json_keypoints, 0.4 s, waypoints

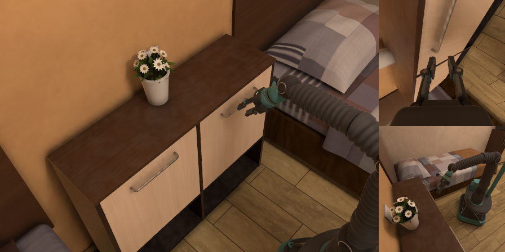R 395 -424 235, 53 -36 -77, -74 25 -62, 26. Camera 550 558 1263, 4 -66 -75, -100 1 -5
{"arm": {"points": [331.7, -381.1, 327.9, 412.2, -430.0, 250.0, 377.7, -418.4, 221.0]}}

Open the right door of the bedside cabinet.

{"arm": {"points": [320.1, -438.3, 276.9, 392.9, -508.8, 208.6, 369.0, -486.2, 175.7]}}
